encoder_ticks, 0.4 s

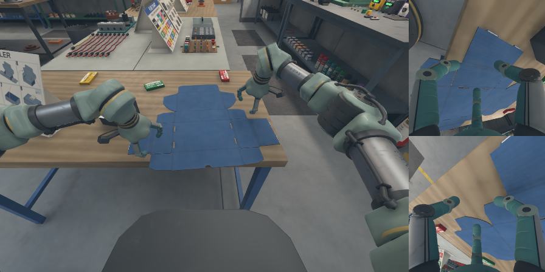R joints 84 21 -76 52 -140 93 62, 732 -204 51, 35 0 -94, -48 86 -17, 72, tips 0 -44 147, 38 22 146, -38 22 146. L joints 83 47 -81 120 -147 109 98, 505 206 49, 34 0 -94, 47 87 17, 72, tips 0 44 147, 38 -22 146, -38 -22 146. Torso joints 254. Base. Head 0 46. Camera 107 1 490, 69 0 -72, 0 -100 0
3009,2283,1182,2639,461,3112,2754,72,0,-44,147,38,22,146,-38,22,146,2988,2578,1124,3417,375,3287,3158,72,0,44,147,38,-22,146,-38,-22,146,254,0,0,2048,2049,2571

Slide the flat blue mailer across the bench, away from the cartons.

2981,2291,1183,2666,451,3092,2784,73,0,-44,147,38,22,146,-38,22,146,2954,2567,1116,3401,350,3261,3169,72,0,44,147,38,-22,146,-38,-22,146,254,0,0,2048,2049,2571
